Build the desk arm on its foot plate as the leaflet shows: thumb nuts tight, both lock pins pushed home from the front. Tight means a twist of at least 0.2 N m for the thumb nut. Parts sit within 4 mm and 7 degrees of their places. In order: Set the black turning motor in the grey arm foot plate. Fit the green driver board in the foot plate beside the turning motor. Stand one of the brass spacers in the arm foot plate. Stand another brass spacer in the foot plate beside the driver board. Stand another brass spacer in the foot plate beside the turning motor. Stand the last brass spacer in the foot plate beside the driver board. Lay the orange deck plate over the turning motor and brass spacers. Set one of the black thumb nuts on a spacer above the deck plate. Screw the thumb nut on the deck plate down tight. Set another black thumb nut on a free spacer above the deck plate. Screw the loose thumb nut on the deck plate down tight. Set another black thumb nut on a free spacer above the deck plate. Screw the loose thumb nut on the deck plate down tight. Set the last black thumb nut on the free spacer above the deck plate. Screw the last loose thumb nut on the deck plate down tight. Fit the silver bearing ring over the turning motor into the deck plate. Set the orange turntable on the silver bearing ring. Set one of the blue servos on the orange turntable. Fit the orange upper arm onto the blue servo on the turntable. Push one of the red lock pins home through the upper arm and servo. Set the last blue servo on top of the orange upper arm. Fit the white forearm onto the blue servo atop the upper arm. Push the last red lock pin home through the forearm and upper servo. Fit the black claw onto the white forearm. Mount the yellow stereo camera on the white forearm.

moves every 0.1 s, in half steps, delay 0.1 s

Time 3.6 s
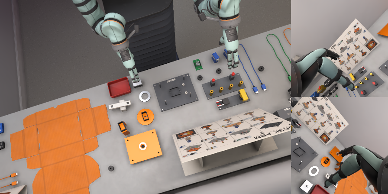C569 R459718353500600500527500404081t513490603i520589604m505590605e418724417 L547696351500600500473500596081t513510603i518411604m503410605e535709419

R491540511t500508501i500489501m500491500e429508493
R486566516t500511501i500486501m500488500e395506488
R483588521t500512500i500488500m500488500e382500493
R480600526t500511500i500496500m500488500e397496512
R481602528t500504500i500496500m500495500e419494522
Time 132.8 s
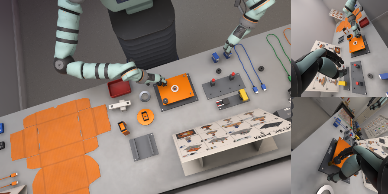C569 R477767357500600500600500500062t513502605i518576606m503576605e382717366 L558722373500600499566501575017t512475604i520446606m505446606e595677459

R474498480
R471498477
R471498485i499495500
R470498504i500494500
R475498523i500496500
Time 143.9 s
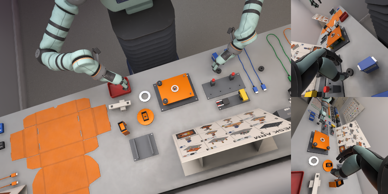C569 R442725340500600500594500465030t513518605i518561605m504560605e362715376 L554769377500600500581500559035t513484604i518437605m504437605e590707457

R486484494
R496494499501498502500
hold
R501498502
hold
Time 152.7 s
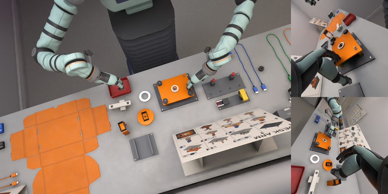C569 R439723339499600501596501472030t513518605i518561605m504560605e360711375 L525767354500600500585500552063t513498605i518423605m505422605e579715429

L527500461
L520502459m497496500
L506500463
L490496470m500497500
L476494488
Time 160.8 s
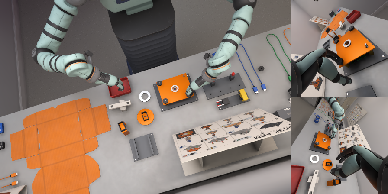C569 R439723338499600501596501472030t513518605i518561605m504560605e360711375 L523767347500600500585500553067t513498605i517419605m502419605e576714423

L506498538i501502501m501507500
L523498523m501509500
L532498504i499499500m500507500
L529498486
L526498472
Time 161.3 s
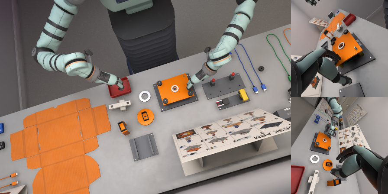C569 R439723339499600501596501472030t513518605i518561605m504560605e360711375 L525767354499600500585500552062t513498605i518424606m505424605e579714428

L524500466
L519500464m498496501
L507496465m499496500
L492496471m500497500
L478496487
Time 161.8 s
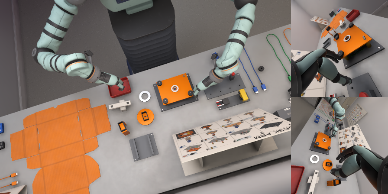C569 R439723339499600501596501472030t513518605i518561605m504560605e360711375 L531767345499600501585500552061t513498605i517424606m503425605e577713422

L468496503
L463496510
L464496512i501500500
L478496510
hold
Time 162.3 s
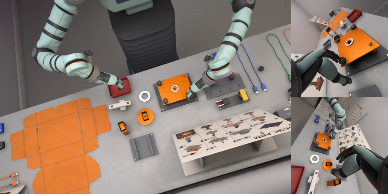C569 R439723339499600501596501472030t513518605i518561605m504560605e360711375 L522767344500600501585500552062t513498605i517423605m503424605e574714420

L499498502
hold
L502498506
L501496525
L501496541
L502498545
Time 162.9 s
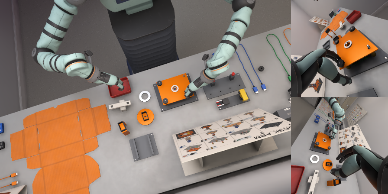C569 R439723339499600501596501472030t513518605i518561605m504560605e360711375 L522767347500600500585500552062t513498605i518423605m503424605e575714421

L509498541
L521498525m501507500
L530498504500500500500m500507500
L529500486
L527500472
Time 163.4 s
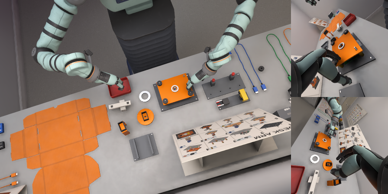C569 R439723339499600501596501472030t513518605i518561605m504560605e360711375 L525767354500600500585500552063t513498605i518423605m506423605e579714428

L525498464
L519498464m498497501
L505498465m499497500
L492496471m500497500
L477496486
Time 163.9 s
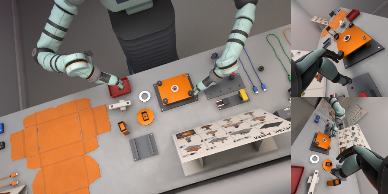C569 R439723338499600501596501472030t513518605i518561605m504560605e360711375 L531767345499600501585500552061t513498605i518424606m503425606e577713422

L470496504
L471496523
L477496531
L487484527i502502500
L493472512i502506501
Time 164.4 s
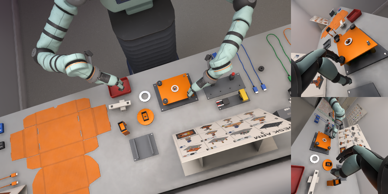C569 R439723338499600501596501472030t513518605i518561605m504560605e360711375 L524767346500600500585500553065t513498605i515418605m504423605e576714422

L479478491i502507501
L462490475i501502500
L471496479
Li500499500
hold
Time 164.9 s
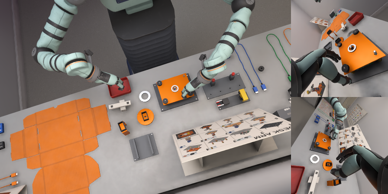C569 R439723339499600501596501472030t513518605i518561605m504560605e360711375 L518763343500600500585500552062t513498605i518424605m504423605e573713417

hold
hold
hold
L500498500499462498500t500495500i500505500m500506500e506506513
L500498500499424498500t500489500i500511500m500511500
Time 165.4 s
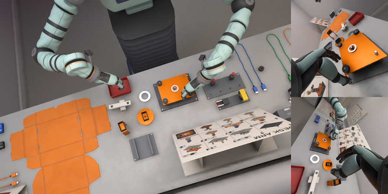C569 R439723339499600501596501472030t513518605i518561605m504560605e360711375 L518763343500600500585500552063t513498605i518423605m504423605e573713417

L499500502498414501500t500489500i500512500m500512500
L501506502498412501500t500489500i500511500m500511500e483540519
L501508502498410501500t500492500i500505500m500505500
L501508502498410501500t500497500i500504500m500504500
L501510502499412498500t500497500
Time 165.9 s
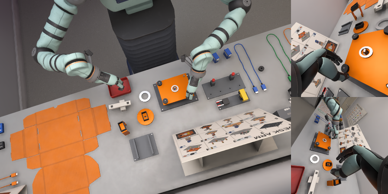C569 R439723339499600501596501472030t513518605i518561605m504560605e360711375 L518765343500600501523499597034t513485605i518438605m504438605e571721422

L501508502499418498500t500497499i500504499m500503499
L501502502499448498500t500498500i500503500m500502500
Lt500495500i500505500m500505500
L501498502499496498500
Lt500495500i500505500m500505500
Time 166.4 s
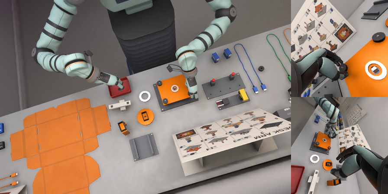C569 R439723339499600501596501472030t513518605i518561605m504560605e360711375 L518767343499600501467499594026t513481605i518442605m504442605e560731422

Lt500501500i500505500m500505500
Lt500501500i499500500m500505500
Lm500505500
Lt500497500i500502500m500501500
Lt501489498i500508499m500502499
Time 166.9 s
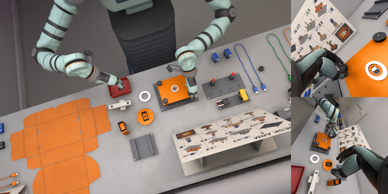C569 R439723339499600501596501472030t513518605i518561605m504560605e360711375 L518767343500600501467499594021t513481605i517445606m504449606e559731421

Lt501483496i500511497m500504498
Li500511496
Lt501484496i499512496m500506498
hold
Lt503484496
Lt503484495
hold
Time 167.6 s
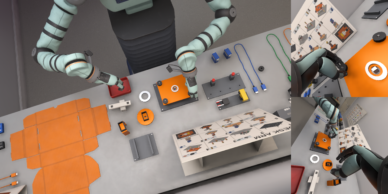C569 R439723339499600501596501472030t513518605i518561605m504560605e360711375 L518767343500600501467499594017t512478605i518447606m503450605e559731421

L501498502500508500500
L501498502500544500500
L501498502500582500500
L501498502500600500500t502483495i500513496
L501498502501606502500t501481494i500514495m501505497
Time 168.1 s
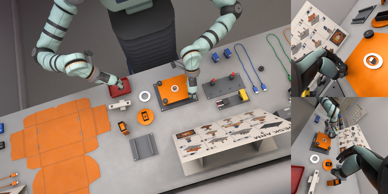C569 R439723339499600501596501472030t513518605i518561605m504560605e360711375 L518767343501600501499499600017t514478604i517447606m503450605e567725422

L501498502501604502500t501480493i499516494m501506497
L501496502499598502500t501479493i499517494
L499496502499582502500
L499496502501562502500t499480494
L499496504501554502500t498482495i499515495m500504499
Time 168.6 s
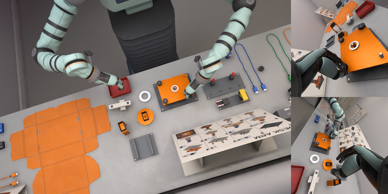C569 R439723339499600501596501472030t513518605i518561605m504560605e360711375 L518767343501600499579500561016t515477604i518446606m504451605e574712417

L499496504500554500500t497485496i499514495
L499496504500552500500t497483494i500516494
L499496504500552500500t497481494i500518494m500505498
L499498504500552500500t497480493m500505497
L499496504499548498500i499518493
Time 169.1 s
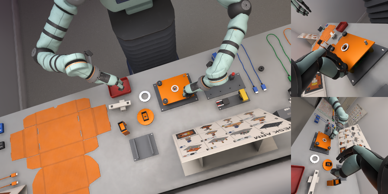C569 R439723339499600501596501472030t513518605i518561605m504560605e360711375 L518767342499600500599501515016t515477605i518446606m503451605e568711410

L500496506499530498500m501504498
L499496504501512498500
hold
L502496506t495480493
L502496506500504500500
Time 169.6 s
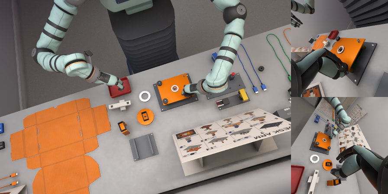C569 R439723339499600501596501472030t513518605i518561605m504560605e360711375 L517767342500600500600500492016t516477605i516446606m503452605e563710405

L502496506500522500500
L502498506500540500500t494480493
L500498506499548498500
L500496506499548498500
L504496507499530498500
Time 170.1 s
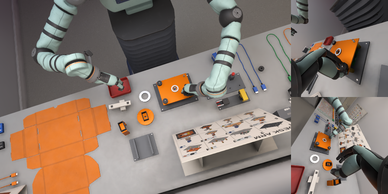C569 R439723338499600501596501472030t513518605i518561605m504560605e360711375 L517767342499600500594501467015t511476604i516446606m503452604e558709401

Lt503483495i501518494
Lt505485496m500501500
Lt509487496i501514495m500501499
hold
L509492510
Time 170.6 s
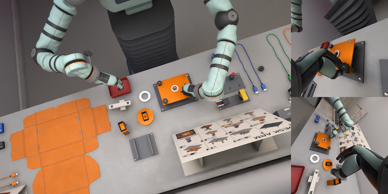C569 R439723338499600501596501472030t513518605i518561605m504560605e360711375 L516767342499600499589500455005t504469602i515448606m504455603e555709398

L507486511
L509480510
L508478508t508490497i501516495m500503500
L507478504t505494498i501510497
L502484501t504494498i500506498
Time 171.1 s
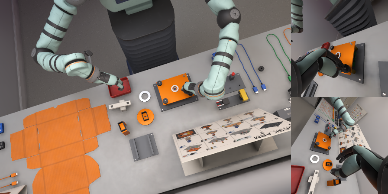C569 R439723339499600501596501472030t513518605i518561605m504560605e360711375 L517764343500600499589500455000t510462600i517457603m504454603e557707399

L498490501t503500500i500500499m500499500
L498494501t502510502i500490501m500490501
Lt502518503i500483502m500486501
Lt501517503m500487501
Li500491501
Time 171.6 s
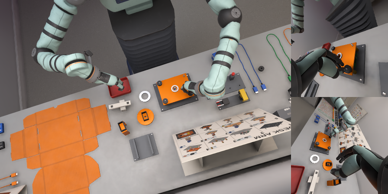C569 R439723339499600501596501472030t513518605i518561605m504560605e360711375 L517762343500600500589500455010t513471603i518449604m504448604e557706398

hold
hold
hold
hold
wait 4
L503498503
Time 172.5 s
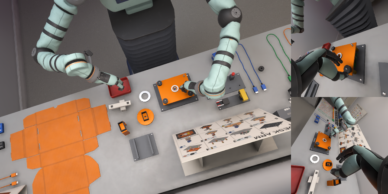C569 R439723339499600501596501472030t513518605i518561605m504560605e360711375 L517762343500600500589500455029t513482604i517440605m504440605e557706398

hold
L501496504
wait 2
Li500499500m500499500
hold
L505488505500498500500t500503500i500497500m500497500
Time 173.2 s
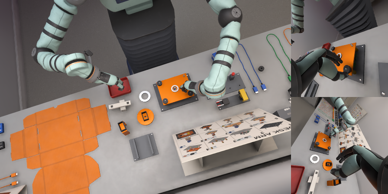C569 R439723339499600501596501472030t513518605i518561605m504560605e360711375 L518762343500600500589500455030t513482604i517440605m504440605e557706399

L515474508500494500500
L540472516500480500500t500502500
L574484529500462500500
L596494540501450502500
L605496544501446502500
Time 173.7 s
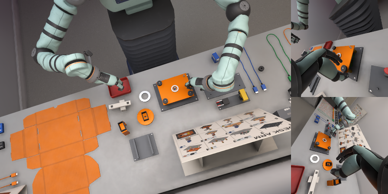C569 R439723339499600501596501472030t513518605i518561605m504560605e360711375 L527758346501600499595499470035t513484604i518437605m504437605e568705406

L609496542501446502500
L609498541501446502500
L605498542500446500500e550478584
L605498542502446499500
L605502542502446499500
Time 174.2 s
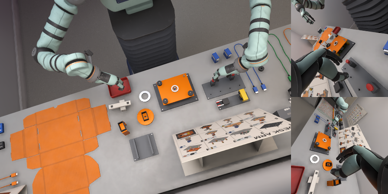C569 R439723339499600501596501472030t513518605i518561605m504560605e360711375 L557757358500600499597500523035t513484604i518437605m504437605e587702432

L605508542500448500500
L604518540500452500500
L602526540500454500500
L598530539500458500500
L591534535499462498500
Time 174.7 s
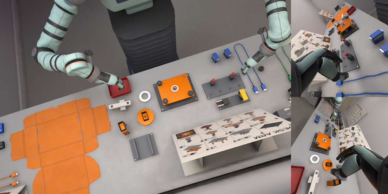C569 R439723339499600501596501472030t513518605i518561605m504560605e360711375 L586762369499600500575501566035t513484604i518437605m504437605e592698450

L574532529499470498500
L551524521499480498500
L528514513499488498500
hold
hold
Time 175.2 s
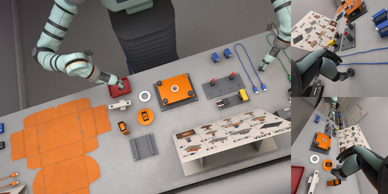C569 R440723339499600501596501472030t513518605i518561605m504560605e360711375 L604770375499600500556501583035t513484604i518437605m504437605e592701455

hold
hold
hold
hold
L496496501
hold
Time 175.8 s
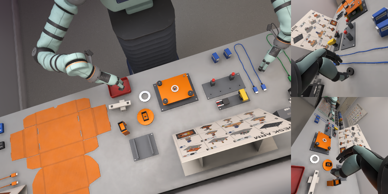C569 R439723339499600501596501472030t513518605i518561605m504560605e360711375 L604770375500600500556500583035t513484604i518437605m504437605e592701455

L498496501
hold
hold
L499512502
L499528504502500499500
L497536505e494518485
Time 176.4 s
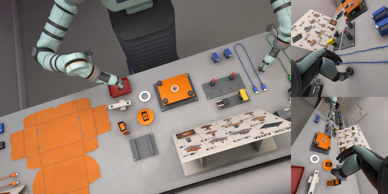C569 R439723339499600501596501472030t513518605i518561605m504560605e360711375 L604772375500600500556500583035t513484604i518437605m504437605e592701455

L499534502t500497500i500503500m500502500
L498526501t500495500i500505500m500504500
L499516502500500500500t500495500i500505500m500504500
L499506502t500496500i500505500m500504500
Lt500496500i500505500m500504500
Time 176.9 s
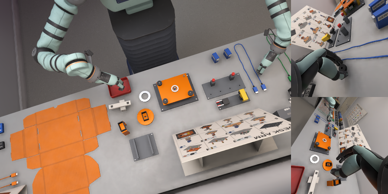C569 R439723339499600501596501472030t513518605i518561605m504560605e360711375 L604780376499600501556500583026t513480604i517442605m504441605e590706452

Lt500496500i500505500m500504500
Lt500496500i500505500m500504500
Lt500501500i500500499m500504500
Lt500497499i500503499m499500500
Lt500492498i500505498m500500499
Lt501489497i500506499m500501499
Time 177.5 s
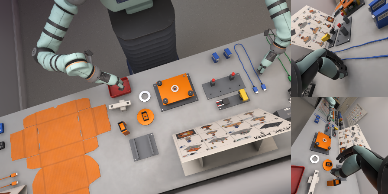C569 R439723339499600501596501472030t513518605i518561605m504560605e360711375 L604780376500600501556500583021t513479605i518446605m503445605e590706452

Lt501492498i500505499
hold
Li499506498
Lm500503499
hold
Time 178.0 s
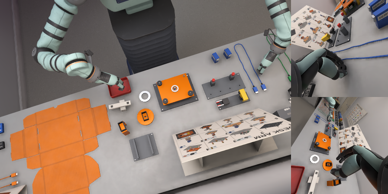C569 R439723339499600501596501472030t513518605i518561605m504560605e360711375 L604780376500600501556500583019t513476604i518446605m503444605e590706452

L498494501t501492498
L498474501
L492452502t501491498
L465442499500506500500
L434440495500510500500t501490498i500507498
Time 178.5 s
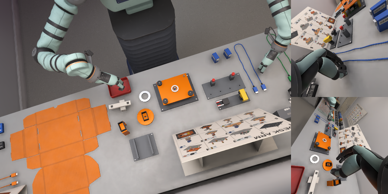C569 R440723339499600501596501472030t513518605i518561605m504560605e360711375 L604775376500600501556499583019t513477604i517446605m503445605e591703454

L411444492500514500500
L394450492501516502500
L387458490501516502500
L385464488499516502500e503482482
L383474489499516502500
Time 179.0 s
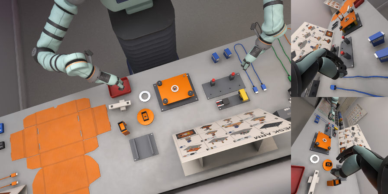C569 R439723339499600501596501472030t513518605i518561605m504560605e360711375 L580762373501600501566499575018t513476604i518446605m503445605e594694457

L381482489501516502500
L379486490501516502500
L381490491501514502500
L381492491501514502500
L381490489499514502500
